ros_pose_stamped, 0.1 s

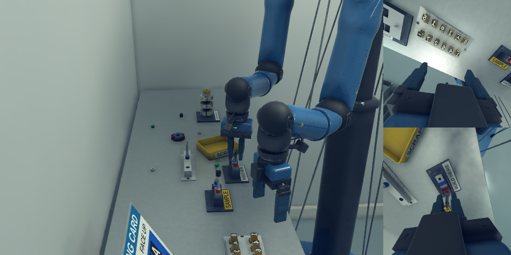R 374 68 88, 1 0 -100, -85 53 0, 22. L 451 420 149, 0 0 -100, 0 -100 0, 94. Base. Camera 886 1144 735, -29 -86 -42, -94 33 -2
right_pose: {position: {x: 0.3737, y: 0.0679, z: 0.0879}, orientation: {x: -0.484, y: 0.875, z: 0.000, w: 0.003}}
right_gripper: {position: 0.0216}
left_pose: {position: {x: 0.4506, y: 0.4201, z: 0.1488}, orientation: {x: -1.000, y: 0.000, z: 0.000, w: 0.000}}
left_gripper: {position: 0.0940}
base: {forward: 0.0000, left: 0.0000, turn_left: 0.000}

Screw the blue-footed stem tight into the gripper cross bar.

right_pose: {position: {x: 0.3740, y: 0.0681, z: 0.1056}, orientation: {x: -0.571, y: 0.821, z: 0.000, w: 0.003}}
left_pose: {position: {x: 0.4507, y: 0.4200, z: 0.1486}, orientation: {x: -1.000, y: 0.000, z: 0.000, w: 0.000}}
base: {forward: -0.0001, left: 0.0000, turn_left: 0.000}
